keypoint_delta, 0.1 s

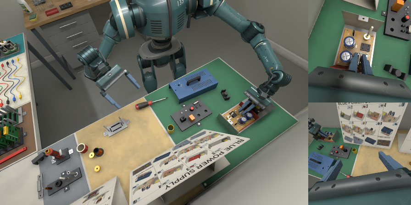R -155 490 337, 61 64 -47, -60 -1 -80, 110. L 391 705 353, -48 83 -29, -51 0 86, 12. Base. Camera 747, -8 85 52, 100 9 0

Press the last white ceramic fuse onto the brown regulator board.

R500500500 L499495501501501500501501500 B500500500
